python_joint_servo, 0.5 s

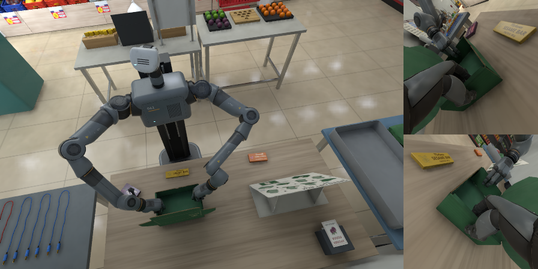R joints 82 67 -124 94 -12 24 62, 522 -177 829, 17 -2 -99, 1 100 -2, 3, tips 17 37 122, 24 57 123, 6 56 124, -14 43 57. L joints 51 58 -71 107 90 -38 -50, 523 75 835, 20 -6 -98, 6 100 -5, 11, tips 17 -39 121, 25 -66 125, 6 -66 124, -13 -41 60. Torso joints 675. Base. Camera 846 36 1975, -54 12 -83, 26 96 -4
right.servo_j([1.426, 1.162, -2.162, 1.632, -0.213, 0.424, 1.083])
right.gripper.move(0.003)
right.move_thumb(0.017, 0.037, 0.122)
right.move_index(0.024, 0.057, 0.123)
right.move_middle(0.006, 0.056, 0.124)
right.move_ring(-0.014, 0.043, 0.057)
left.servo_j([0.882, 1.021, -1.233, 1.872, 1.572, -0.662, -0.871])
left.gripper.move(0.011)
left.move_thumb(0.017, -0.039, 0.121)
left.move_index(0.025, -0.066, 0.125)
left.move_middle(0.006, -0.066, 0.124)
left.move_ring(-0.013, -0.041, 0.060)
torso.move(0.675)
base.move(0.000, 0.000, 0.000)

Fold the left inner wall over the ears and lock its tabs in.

right.servo_j([1.402, 1.141, -2.157, 1.603, -0.204, 0.427, 1.072])
right.gripper.move(0.000)
right.move_thumb(0.021, 0.067, 0.108)
right.move_index(0.024, 0.044, 0.117)
right.move_middle(0.006, 0.041, 0.116)
left.servo_j([0.881, 1.015, -1.230, 1.857, 1.585, -0.666, -0.886])
left.gripper.move(0.000)
left.move_thumb(0.020, -0.058, 0.113)
left.move_index(0.024, -0.053, 0.121)
left.move_middle(0.006, -0.053, 0.119)
left.move_ring(-0.013, -0.042, 0.058)
